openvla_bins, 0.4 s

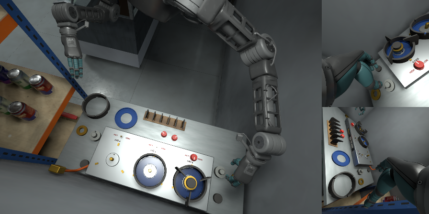R -396 -186 749, -32 64 70, 45 75 -48, 96, tips 15 -12 123, 21 106 124, 4 106 125, -13 107 122. L 304 273 682, -1 33 95, 37 -88 31, 44, tips 15 -17 125, 24 -76 126, 6 -76 125, -10 -41 66. Base. Camera 917, 4 -41 -91

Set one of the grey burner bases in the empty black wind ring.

128 128 128 128 128 128 255 128 128 128 128 128 128 128 128 128 128 128 128 141 148 169 132 135 137 116 128 128 128 128 128 128 128 128 128 128 128 128 128 128 128
